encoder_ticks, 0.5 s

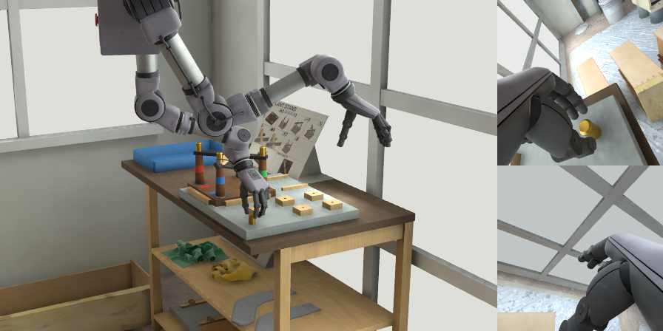R joints 22 -10 96 -10 -81 -1, 586 -210 1235, 0 0 -100, 100 0 0, 96, tips 15 -12 123, 26 105 124, 5 106 125, -16 106 122, -40 102 103. L joints -5 3 77 41 -59 -77, 354 195 914, 0 0 -100, -50 87 0, 34, tips 15 -22 125, 23 -71 126, 5 -72 125, -11 -40 66, -27 -38 59. Torso joints 791. Base. Camera -13 -2113 1716, 15 95 -27, 99 -15 0
2301,1932,3141,1934,1124,2036,96,15,-12,123,26,105,124,5,106,125,-16,106,122,-40,102,103,1995,2080,2924,2517,1381,1170,34,15,-22,125,23,-71,126,5,-72,125,-11,-40,66,-27,-38,59,791,0,0,2048

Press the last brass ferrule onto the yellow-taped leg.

2301,1932,3141,1934,1124,2036,96,15,-12,123,26,105,124,5,106,125,-16,106,122,-40,102,103,2011,2080,2877,2529,1404,1145,14,15,-32,125,21,-58,126,5,-62,125,-11,-40,66,-27,-38,59,791,0,0,2048
